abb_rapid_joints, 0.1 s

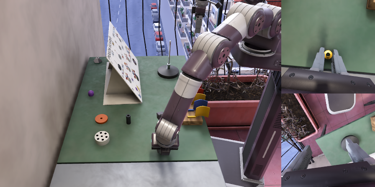R joints 7 9 25 132 0 14 -7, 300 -219 241, 0 0 -100, 0 100 0, 94. L joints 55 75 21 55 24 48 29, 351 489 18, 10 -39 -91, -97 -23 0, 23. Torso joints 829. Base. Camera 261 1124 781, 21 -76 -61, -97 -26 -1
T_ROB_R: MoveAbsJ [7.4,9.3,25.1,132.1,-0.3,13.5,-7.1], vmax, fine, tool0;
T_ROB_R: g_MoveTo 94.0;
T_ROB_L: MoveAbsJ [55.3,75.1,20.5,55.0,24.0,48.2,28.7], vmax, fine, tool0;
T_ROB_L: g_MoveTo 22.7;
Set_torso [828.8];
Set_base [0.0,0.0,0.0];

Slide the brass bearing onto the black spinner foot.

T_ROB_R: MoveAbsJ [7.6,9.3,25.1,132.1,-0.2,13.5,-7.4], vmax, fine, tool0;
T_ROB_L: MoveAbsJ [54.7,69.9,22.4,59.4,24.6,47.2,28.5], vmax, fine, tool0;
T_ROB_L: g_MoveTo 18.7;
